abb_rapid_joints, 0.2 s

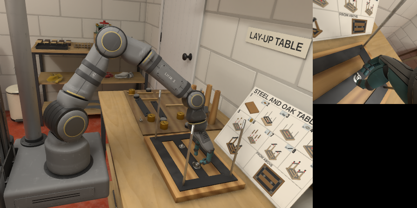R joints -27 27 -37 106 -1 39 67, 498 -66 74, -2 30 -95, 33 -90 -29, 22, tips 12 22 105, 20 56 105, 5 57 105. Torso joints 522. Base. Camera 90 -668 571, 32 86 -40, 95 -31 9
MoveAbsJ [-26.7,27.2,-37.0,106.1,-0.9,38.9,67.4], vmax, fine, tool0;
g_MoveTo 21.5;
Set_thumb [12.0,22.3,104.5];
Set_index [19.7,56.2,105.0];
Set_middle [5.4,56.7,105.0];
Set_torso [521.7];
Set_base [0.0,0.0,0.0];

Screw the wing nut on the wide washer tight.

MoveAbsJ [-4.7,21.6,-16.8,108.8,7.4,29.5,15.1], vmax, fine, tool0;
g_MoveTo 22.0;
Set_thumb [12.2,22.2,104.6];
Set_middle [5.4,56.6,105.1];
